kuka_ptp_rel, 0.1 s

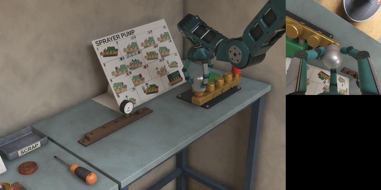R joints 9 29 73 -39 -93 -106, 536 -141 115, -1 1 -100, -3 100 1, 47, tips 0 -33 152, 26 15 152, -27 16 152. Torso joints 811. Base. Camera -317 897 707, 68 -59 -44, -67 -74 -3

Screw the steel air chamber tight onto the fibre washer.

PTP_REL {A1 1.10, A2 -2.26, A3 3.75, A4 5.41, A5 5.64, A6 -12.05}
GRIP(48.0)
